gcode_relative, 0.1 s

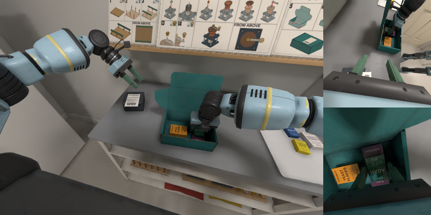R 537 -79 48, 19 0 -98, 7 -100 1, 57. L 598 240 234, 3 -67 -74, -100 -6 2, 55. Base. Head 14 44. Camera 170 20 516, 70 17 -69, 24 -97 0

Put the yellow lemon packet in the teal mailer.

T1 G91 G1 X-0.5 Y-0.1 Z10.5 A0.0 B0.3 C0.0 S61.7
